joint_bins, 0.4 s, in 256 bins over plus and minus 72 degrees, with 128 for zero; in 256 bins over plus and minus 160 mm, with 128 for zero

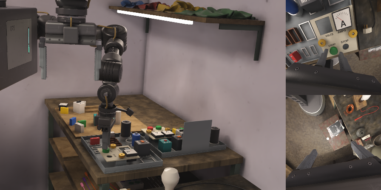R joints 153 46 -147 96 -83 38 -164, 461 -477 448, 0 0 -100, 97 26 0, 110. L joints 89 -2 -114 90 -66 -1 1, 466 8 80, 0 0 -100, -1 -100 0, 35. Torso joints 839. Camera 699 -1308 628, -8 97 -25, 99 9 7

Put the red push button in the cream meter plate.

128 128 128 128 128 128 128 255 131 144 125 150 130 121 125 102 129
